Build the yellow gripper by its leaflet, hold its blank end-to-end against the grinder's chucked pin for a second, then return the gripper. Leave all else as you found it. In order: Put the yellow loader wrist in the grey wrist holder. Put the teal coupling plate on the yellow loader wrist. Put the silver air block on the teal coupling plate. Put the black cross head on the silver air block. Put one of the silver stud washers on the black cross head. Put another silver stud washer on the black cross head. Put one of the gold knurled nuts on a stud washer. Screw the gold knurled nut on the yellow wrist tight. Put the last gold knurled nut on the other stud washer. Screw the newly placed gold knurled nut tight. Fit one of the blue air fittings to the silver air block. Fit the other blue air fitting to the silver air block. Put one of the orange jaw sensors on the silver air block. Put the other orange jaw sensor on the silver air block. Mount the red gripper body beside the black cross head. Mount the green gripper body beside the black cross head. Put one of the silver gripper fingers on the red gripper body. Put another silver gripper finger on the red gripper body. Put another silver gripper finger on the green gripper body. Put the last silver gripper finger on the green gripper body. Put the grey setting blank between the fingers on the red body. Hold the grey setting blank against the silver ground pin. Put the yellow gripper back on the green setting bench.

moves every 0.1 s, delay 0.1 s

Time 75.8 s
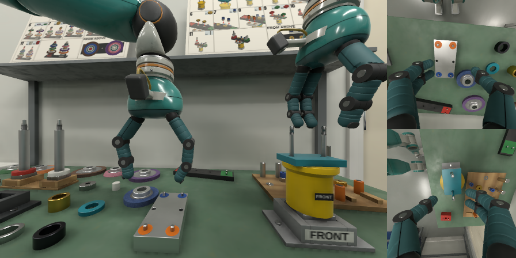C500 R552495298498600502508498600053t500464645i512534647m488535647e619441262 L485520303499600499400499504072t500546646i512458647m488458647e414441291 E502500

R548481483 L509514501e509504505
R550483483499500498500 L504506501
R548486484
R542488486
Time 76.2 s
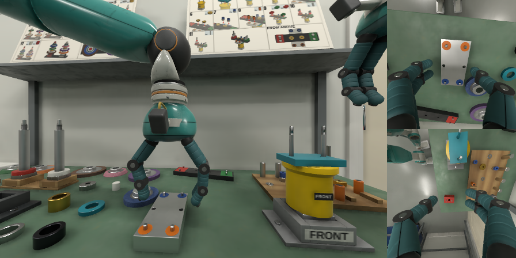C500 R575486290499600501508499600053t500464645i512534647m488535647e631445241 L490528304500600500400500504072t500545645i512456647m488456647e420444295 E502500

R534491488499500499500
R522494492
R513497496499500499500
hold
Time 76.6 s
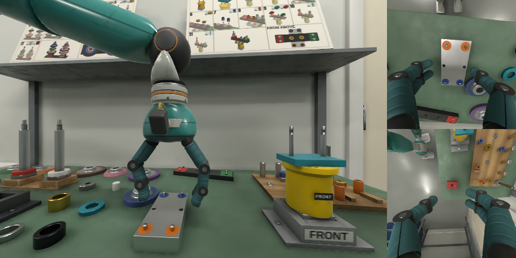C500 R587482286499600501508499600053t500464645i512534647m488535647e634448233 L490528304500600500400500504072t500545645i512456647m488456647e420444295 E502500

R501499500
hold
R500500500
hold
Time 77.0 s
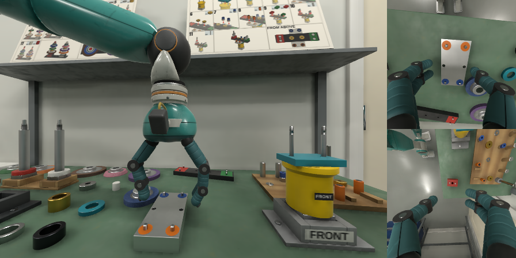C500 R589482286500600500508500600053t500464645i512534647m488535647e634448232 L490528304500600500400500504072t500545645i512456647m488456647e420444295 E502500

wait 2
L499501501500501500500
L498504502
L497508503500501500500
L496512503
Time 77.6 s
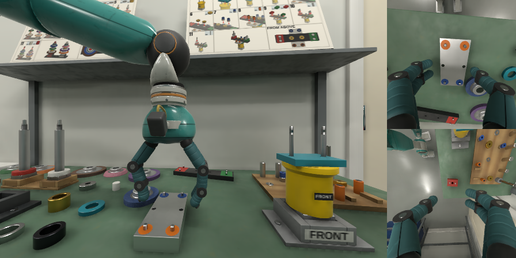C500 R589482286500600500508500600053t500464645i512534647m488535647e634448232 L489529305500600500400500505072t500545645i512456647m488456647e420444295 E502500

L497514502
L499514501
L500511500
L500507500
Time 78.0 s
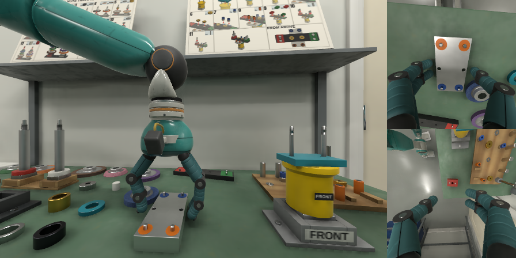C500 R589482286500600500508500600053t500464645i512534647m488535647e634448232 L488535305500600500400500506072t500545645i512456647m488456647e419448296 E502500

hold
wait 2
Lt500495501i500505500m500505500
hold
Lt500495500
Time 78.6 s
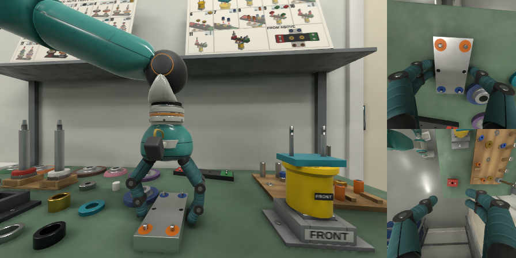C500 R589482286500600500508500600053t500464645i512534647m488535647e634448232 L488536305500600500400500506070t500544645i512457647m488457647e419449296 E502500

Lt500495500i500505500m500505500
Lt500495500i500505500m500505500
Lt500495500i500505500m500505500
L500501500t500499500i500501500m500501500
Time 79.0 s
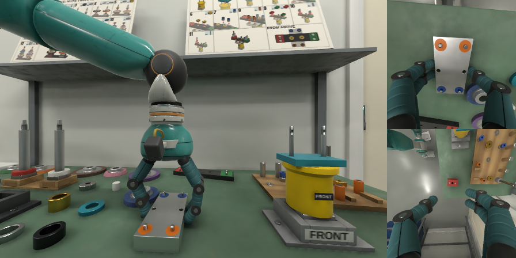C500 R589482286500600500508500600053t500464645i512534647m488535647e634448232 L488536305500600500400500506057t500538646i512463647m488463647e419449296 E502500

Lt500492498i500506499m500506499
Lt500483496i500513498m500513498
L500500500t500477494i500518496m500518496
L500497500
L500492500t500477494i500519496m500519496
L502486500
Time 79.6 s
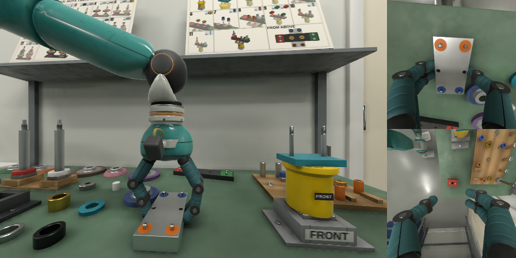C500 R589482286500600500508500600053t500464645i512534647m488535647e634448232 L488535305500600500400500506054t500536645i512464646m488465646e419449296 E502500

L505481500e501487496
L510474501e506484496
L517465501500501500500e510482496
L524459501e517482497
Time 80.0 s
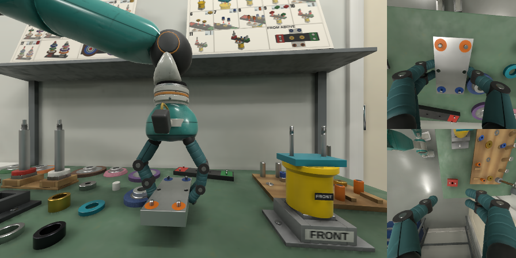C500 R589482286500600500508500600053t500464645i512534647m488535647e634448232 L491526305500600500400500506054t500536645i512465647m488465647e420444295 E502500

L529457501e522482497
L534457502500501500500e529482497
L537459503e533484497
L541462503e537487497
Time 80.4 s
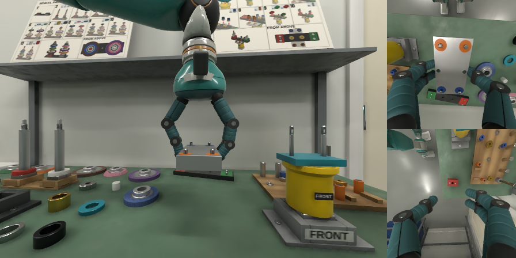C500 R589482286500600500508500600053t500464645i512534647m488535647e634448232 L504507306500600500400500507054t500536645i512465647m488465647e430437294 E502500

L543469501500501500500e541491497
L543475500e541493495
L539481499e537495494
L530487498
